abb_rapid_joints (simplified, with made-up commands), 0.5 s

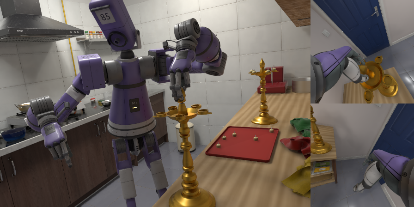R joints 5 46 26 126 61 -82 18, 381 -331 193, 0 26 -97, 100 0 0, 52, tips 15 1 125, 15 93 126, 6 43 74, -10 40 66. L joints 101 28 -60 87 74 -83 15, 556 41 378, -1 1 -100, -76 64 2, 35, tips 16 -22 125, 23 -72 126, 7 -72 125, -10 -42 61. Torso joints 501. Base. Camera 1231 -257 505, -94 29 -19, 32 94 -12
T_ROB_R: MoveAbsJ [5.3,45.6,25.6,126.0,60.9,-81.7,17.6], v10, fine, tool0;
T_ROB_R: g_MoveTo 51.8;
T_ROB_R: Set_thumb [15.3,1.2,124.7];
T_ROB_R: Set_index [15.1,92.7,125.8];
T_ROB_R: Set_middle [6.3,43.3,74.2];
T_ROB_R: Set_ring [-9.9,40.2,66.0];
T_ROB_L: MoveAbsJ [101.2,27.9,-60.0,87.3,73.9,-82.6,14.9], v10, fine, tool0;
T_ROB_L: g_MoveTo 34.8;
T_ROB_L: Set_thumb [15.5,-22.0,124.5];
T_ROB_L: Set_index [23.5,-71.9,125.9];
T_ROB_L: Set_middle [6.7,-71.7,124.7];
T_ROB_L: Set_ring [-10.0,-41.5,61.4];
Set_torso [501.4];
Set_base [0.0,0.0,0.0];

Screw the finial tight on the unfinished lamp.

T_ROB_R: MoveAbsJ [5.3,45.7,25.5,126.1,60.8,-81.8,17.8], v10, fine, tool0;
T_ROB_R: g_MoveTo 52.1;
T_ROB_R: Set_thumb [15.3,0.9,124.7];
T_ROB_R: Set_index [15.1,92.4,125.7];
T_ROB_R: Set_middle [6.3,43.9,73.7];
T_ROB_R: Set_ring [-9.9,40.2,65.7];
T_ROB_L: MoveAbsJ [104.6,24.5,-65.7,93.1,57.5,-94.7,55.3], v50, fine, tool0;
T_ROB_L: g_MoveTo 23.5;
T_ROB_L: Set_thumb [15.4,-27.3,124.5];
T_ROB_L: Set_index [23.5,-65.3,125.6];
T_ROB_L: Set_middle [6.7,-66.0,125.1];
T_ROB_L: Set_ring [-10.0,-40.0,66.3];
Set_base [-0.1,0.1,0.0];
